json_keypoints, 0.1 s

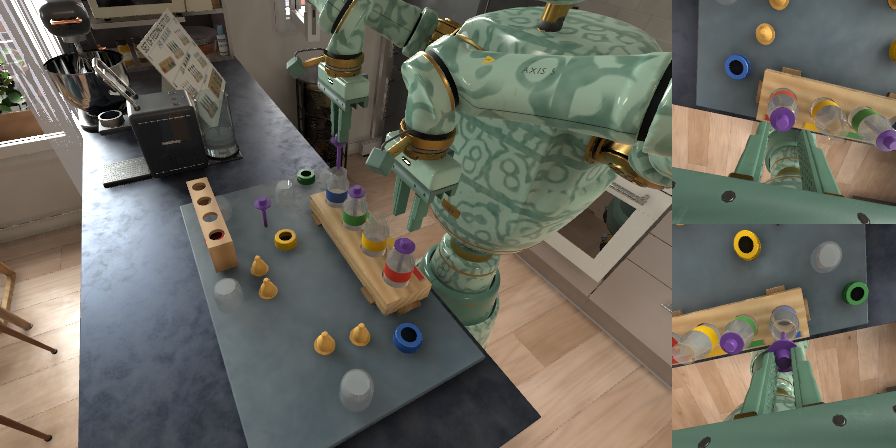R 394 -126 228, 0 0 -100, 1 -100 0, 16. L 405 121 214, 0 0 -100, 0 -100 0, 30. Base. Camera 696 418 572, -35 -63 -69, -89 46 3
{"right": {"points": [393.6, -125.4, 348.1, 393.5, -107.8, 228.1, 393.7, -143.6, 228.2]}, "left": {"points": [404.7, 121.8, 334.4, 404.5, 96.6, 214.4, 404.8, 146.2, 214.3]}, "base": [0.0, 0.0, 0.000]}

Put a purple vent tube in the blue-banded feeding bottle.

{"right": {"points": [392.6, -126.4, 306.3, 392.8, -112.7, 186.4, 392.9, -139.5, 186.3]}, "left": {"points": [404.6, 121.2, 334.5, 404.5, 96.2, 214.6, 404.7, 145.7, 214.5]}, "base": [0.0, 0.1, 0.000]}
